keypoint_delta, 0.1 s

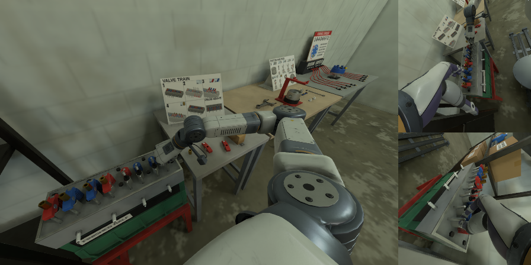R -140 461 348, -22 91 35, -85 0 -53, 0, tips 15 36 124, 16 53 126, 6 45 64, -10 42 57, -21 41 52. L -449 231 9, 0 100 1, -50 0 -87, 96, tips 15 12 123, 21 -106 124, 4 -106 125, -13 -107 122, -28 -104 102. Base. Head -40 40. Camera 552, 0 65 76, 100 0 0

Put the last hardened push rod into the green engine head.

R500513498500499503500499503t500506498i501493498m500500500r500499500l500500500 L500500500 B500500500
